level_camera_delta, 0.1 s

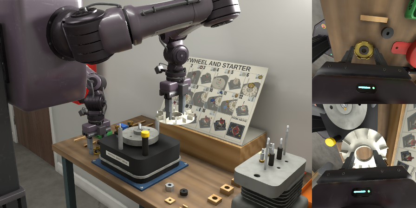R 67 366 1044, 1 100 1, 71 -1 70, 54. L -245 583 1216, 0 100 0, 70 0 71, 57. Base. Camera 598, 0 30 95, 100 0 0

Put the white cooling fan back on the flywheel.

R457466521500500500491 L500501500500500500491 B500500500
